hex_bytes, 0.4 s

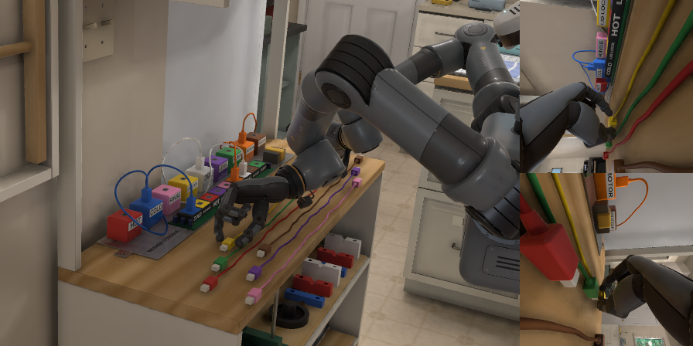R 224 589 1794, 27 64 72, -81 -25 53, 4, tips 16 31 124, 25 59 126, 6 44 75, -13 40 66. L -2 587 1266, -30 64 -71, 95 24 -19, 9, tips 16 -29 123, 25 -65 124, 6 -44 75, -13 -40 66. Base. Camera 607, 3 34 94, 100 -8 0

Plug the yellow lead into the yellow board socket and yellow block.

8077F8801800800800FFF81684E7E27FD7B47D68008007D88017FF7D980D806803800800800FAC7FD7D67FF7FB838800800800800800800800800800800
